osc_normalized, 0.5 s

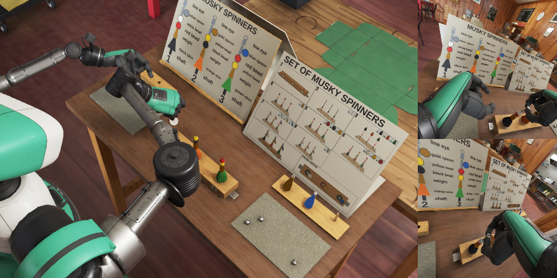R 522 116 155, 18 10 -98, 74 -67 7, 0, tips 17 35 106, 19 53 108, 7 45 63, -10 42 56, -22 42 51. L 542 257 178, 12 -86 -50, -99 -13 0, 14, tips 15 -27 124, 15 -68 126, 6 -43 74, -10 -40 66, -21 -39 60. Base. Camera -10 -590 1181, 42 43 -80, 72 -69 1

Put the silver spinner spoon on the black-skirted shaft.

[0.005, 0.006, -0.070, 0.002, 0.000, -0.013, 1.00, 0.000, 0.000, 0.000, 0.000, 0.000, 0.000, 0.000, 0.000, 0.000, 0.000, 0.000, 0.000, 0.000, 0.000, 0.000, 0.000, 0.000, 0.000, 0.000, 0.000, 0.000, 0.71, 0.000, 0.000, 0.000, 0.000, 0.000, 0.000, 0.000, 0.000, 0.000, 0.000, 0.000, 0.000, 0.000, 0.000, 0.000, 0.000, 0.000, 0.000]
